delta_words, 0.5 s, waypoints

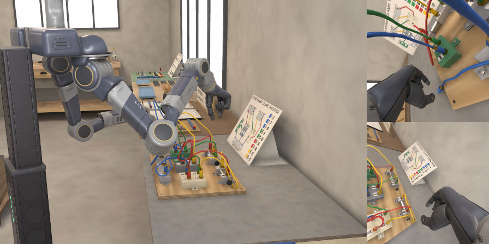R 123 355 1498, 4 100 8, 71 -9 70, 14, tips 15 26 124, 15 67 125, 6 43 74, -10 40 66, -22 39 59. L -115 610 1949, -12 91 41, -96 0 -27, 14, tips 14 -26 124, 15 -66 125, 6 -44 74, -10 -40 66, -21 -39 60. Base. Camera 1524, 0 25 97, 100 1 0

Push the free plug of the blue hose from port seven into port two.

R right 0 tipaway 0 open 1t500499500i500500500m500500499r500500499l500500500 L right 1 down 34 tipaway 0 close 1i500500500m500500500r500500500l501500500 B500500500
